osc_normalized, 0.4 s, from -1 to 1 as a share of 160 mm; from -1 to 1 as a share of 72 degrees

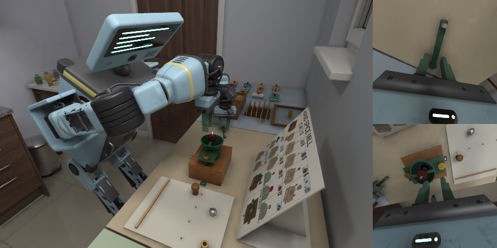R 502 -37 223, 0 0 -100, -4 -100 0, 29. L 474 326 20, 0 0 -100, -94 -33 0, 30. Base. Camera 704 -645 577, -37 80 -48, 91 41 -3

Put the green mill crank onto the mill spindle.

[-0.112, -0.652, 0.015, 0.000, 0.003, -0.086, 0.48, -0.001, 0.006, -0.023, 0.000, 0.000, 0.000, 1.00, 0.000, 0.000, 0.000]
